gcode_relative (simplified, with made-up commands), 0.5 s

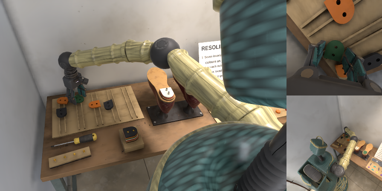R 903 164 34, 0 -1 -100, -58 82 -1, 62. Base. Camera 2 204 822, 66 -32 -67, -41 -91 3

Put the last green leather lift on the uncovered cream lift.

G91 G1 X0.1 Y-0.3 Z0.2 A0.3 B0.0 C0.4 S47.4
